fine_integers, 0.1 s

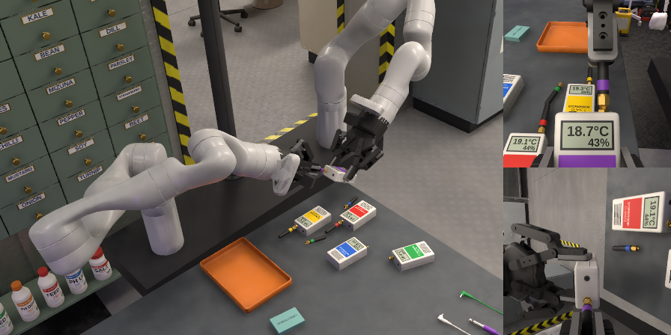R 395 -94 144, 1 82 -57, -2 -57 -82, 8. L 407 1 98, 0 -81 -59, -100 0 0, 44. Camera 1182 -837 971, -65 47 -60, 65 76 -10
39534,-9436,14436,-21820,275,48,763,40749,147,9796,16532,-16589,8436,4416

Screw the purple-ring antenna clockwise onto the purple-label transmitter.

39532,-9441,14435,-21586,3410,1665,0,40751,142,9836,16525,-16569,8443,3387
